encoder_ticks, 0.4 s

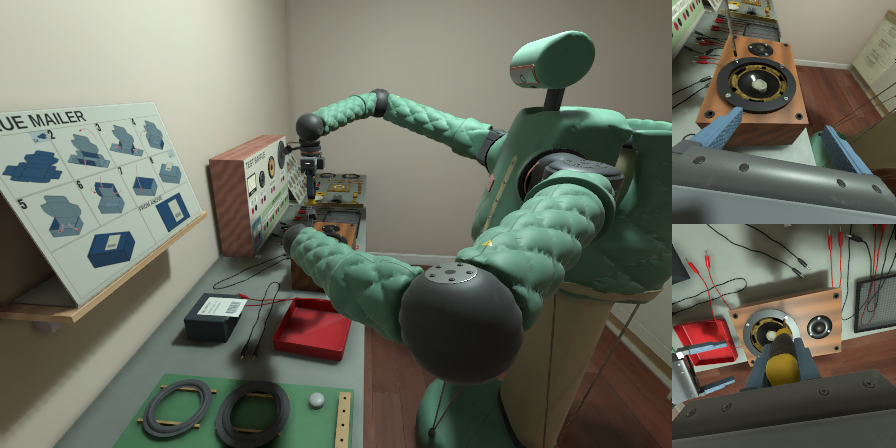R joints 109 36 -104 108 -76 83 -112, 724 -76 1114, -1 0 -100, 3 -100 0, 29. L joints 90 57 -106 116 -40 42 -75, 639 103 984, -18 -83 -53, -98 21 0, 110. Torso joints 691. Base. Camera 495 952 1443, 13 -91 -40, -99 -14 1
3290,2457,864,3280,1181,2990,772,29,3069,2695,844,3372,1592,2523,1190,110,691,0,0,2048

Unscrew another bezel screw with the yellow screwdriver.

3328,2430,820,3275,1206,2953,1349,19,3069,2695,844,3372,1592,2523,1190,110,691,0,0,2048
